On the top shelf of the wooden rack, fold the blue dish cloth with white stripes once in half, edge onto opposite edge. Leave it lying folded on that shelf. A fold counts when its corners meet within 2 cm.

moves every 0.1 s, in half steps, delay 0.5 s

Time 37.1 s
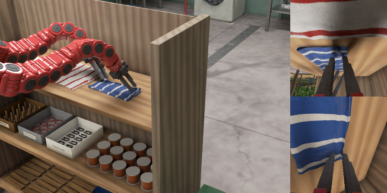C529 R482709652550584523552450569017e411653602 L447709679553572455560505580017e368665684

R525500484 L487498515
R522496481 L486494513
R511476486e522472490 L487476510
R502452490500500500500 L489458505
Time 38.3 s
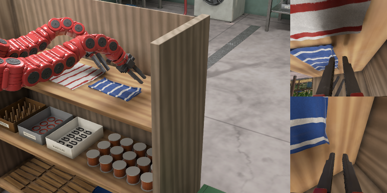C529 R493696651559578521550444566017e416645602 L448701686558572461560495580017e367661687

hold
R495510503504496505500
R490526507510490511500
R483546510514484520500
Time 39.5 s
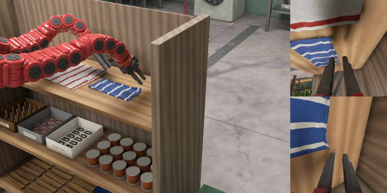C529 R491703654543582537550444566017e423642596 L450699685558572461560495579017e369659687

hold
hold
hold
hold
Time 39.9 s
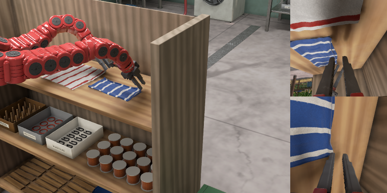C529 R491709655539583540550444566017e425642597 L450698686558572461560495579017e369659687

hold
hold
hold
hold
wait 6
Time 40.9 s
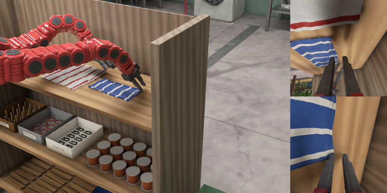C529 R491710655540583540550444566017e425643598 L450698686558572460561495579017e369659687

R496496497
R496482497
R497464495
R500444491497506493500e500454496
R505436482491512486500e491436504 Le504494494
R508434479484518481500e481448516
R510436475481520478500e474476521
R510446480484518479500e476492520 L497498499
R508458483487514482500
R504474489
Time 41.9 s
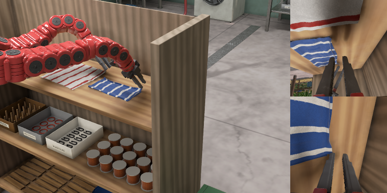C529 R492704655542582538550444566017e425635597 L450699686557572460561495579017e369659687

hold
R498496496499502498500
hold
R496498497
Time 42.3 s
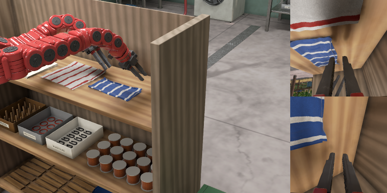C529 R494694652556579524550444566017e420631599 L449698686558572460560495580017e369658686

hold
hold
R490494487500500500540 L491488491504500498540
R477488475500500500540 L483478483508498494540
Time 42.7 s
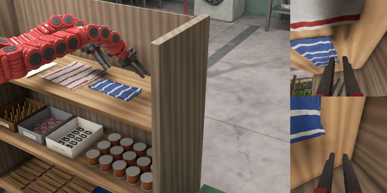C529 R495692651559578521550444566017e419631600 L450698685557572460561495579017e369658686

R461480459500500500540 L471460472513498490540
R448470456500498500540 L462448462515500489540
R453450500505490496540 L465456468511502490537
R472444529506488493533 L478472477506502493500
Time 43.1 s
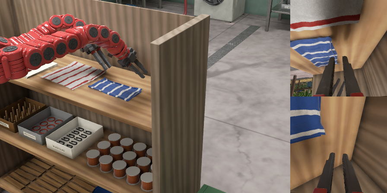C529 R495692651559578521550444566017e419631600 L450698685558572461561495579017e368659686

R489466514505494496500e462596538 L489484490503502496500e493504503
R492512460497506504500e448638544 L493488494503500496500e489498501
R491536425495514509500e444640540 L493488494
R490546403e447610529 L490486489503500496500
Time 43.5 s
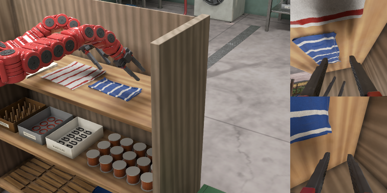C529 R488689645560577521549444567054e414630591 L445692681562571467559486579063e358661686

R483540417e458570520 L490484487
R483516455e476530511 L489486490504500498500
R489500481e488510508 L489490492504500498500
R490496487e490506507 L492492493
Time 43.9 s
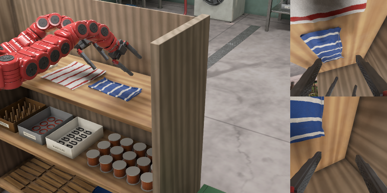C529 R485681651561575528543440568080e410640595 L443690679563571469559482579080e356661687

R490492487e491506509 L491490491503500496500
R487492486e488506508 L490488489
R483490482e482510513 L485482487505502496500
R478488477e475512516 L482476484506502495500
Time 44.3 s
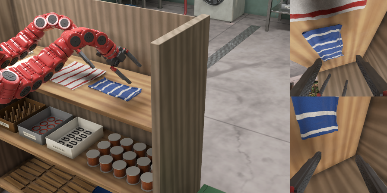C529 R483686639559578522550444566080e403649598 L441687677564571470559480578080e354661687

R480490481e481510516 L484480485
hold
hold
L499498498500500500500
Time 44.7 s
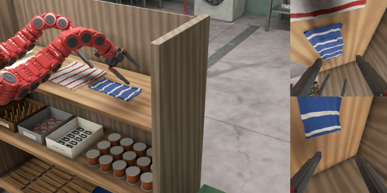C529 R482686637559578521550444566080e400650600 L440686676565570471558477578080e351661687

hold
hold
hold
hold
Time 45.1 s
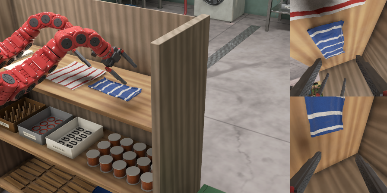C529 R479684634559578521550444566080e397651602 L438683674567569473558474577080e349660687

R496498497 L498496496
hold
hold
L497496499
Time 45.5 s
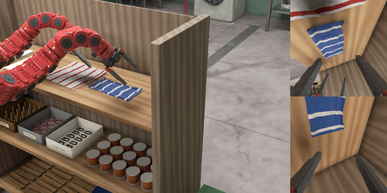C529 R479684634559578521550444566080e397651602 L438683674567569473558474577080e349660687

hold
hold
hold
hold
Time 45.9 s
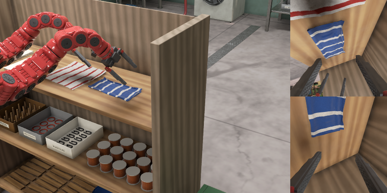C529 R479684634559578521550444566080e396651602 L438683674567569473558474577080e349660687

hold
hold
hold
hold
